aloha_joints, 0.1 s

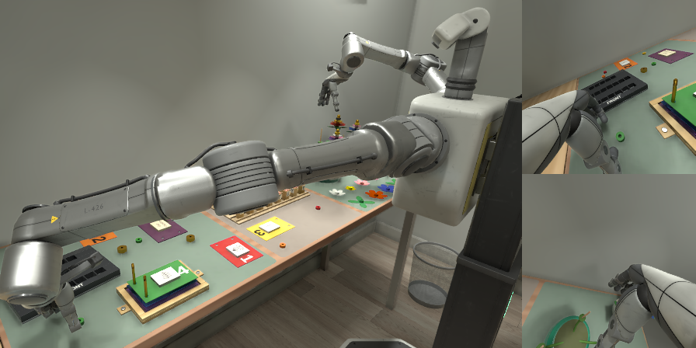R joints 86 77 -60 107 -109 94 -105, 602 -304 318, 0 0 -100, 87 -49 0, 104, tips 9 -10 133, 25 112 135, 7 113 135, -11 113 131. L joints 33 90 -63 45 156 -56 -56, 460 801 32, 0 -25 -97, -100 1 0, 30, tips 14 -18 122, 16 -83 124, 7 -47 80, -11 -44 71. Torso joints 676. Base. Camera -181 966 569, 62 -70 -36, -73 -68 5
[0.577, 1.565, -1.094, 0.782, 2.730, -0.969, -0.983, 0.29, 0.014, -0.018, 0.122, 0.016, -0.083, 0.124, 0.007, -0.047, 0.080, -0.011, -0.044, 0.071, 1.494, 1.350, -1.039, 1.863, -1.904, 1.649, -1.837, 1.00, 0.009, -0.010, 0.133, 0.025, 0.112, 0.135, 0.007, 0.113, 0.135, -0.011, 0.113, 0.131, 0.676, 0.000, 0.000, 0.000]

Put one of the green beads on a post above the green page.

[0.549, 1.565, -1.045, 0.792, 2.698, -0.964, -0.967, 0.29, 0.014, -0.018, 0.122, 0.017, -0.083, 0.123, 0.007, -0.047, 0.080, -0.011, -0.044, 0.071, 1.497, 1.349, -1.039, 1.860, -1.903, 1.651, -1.839, 1.00, 0.009, -0.010, 0.133, 0.025, 0.112, 0.135, 0.007, 0.113, 0.135, -0.011, 0.113, 0.131, 0.674, 0.000, 0.000, 0.000]
